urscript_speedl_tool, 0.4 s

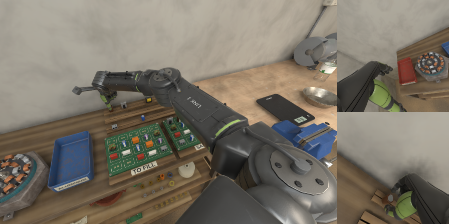R -305 502 584, 0 100 0, -39 0 92, 20, tips 15 22 124, 15 72 125, 6 43 74, -10 40 66, -21 39 59. L -568 214 0, 0 100 0, 66 0 -75, 96, tips 15 12 123, 21 -106 124, 4 -106 125, -13 -107 122, -28 -104 102. Base. Head -42 43. Camera 543, 0 69 73, 100 0 0

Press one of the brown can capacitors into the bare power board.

speedl(in_tool([0.000, 0.002, 0.027, 0.00, 0.00, 0.00]), a=5) # right
rq_move(226) # right
set_thumb([0.000, 0.010, 0.000]) # right
set_index([0.000, -0.007, 0.000]) # right
set_middle([0.000, 0.000, 0.000]) # right
set_ring([0.000, 0.000, 0.000]) # right
set_little([0.000, 0.000, 0.000]) # right
speedl(in_tool([0.000, 0.000, 0.000, 0.00, 0.00, 0.00]), a=5) # left
rq_move(0) # left
set_thumb([0.000, 0.000, 0.000]) # left
set_index([0.000, 0.000, 0.000]) # left
set_middle([0.000, 0.000, 0.000]) # left
set_ring([0.000, 0.000, 0.000]) # left
set_little([0.000, 0.000, 0.000]) # left
set_base([0.000, 0.000, 0.000])
set_head([0.00, 0.00])
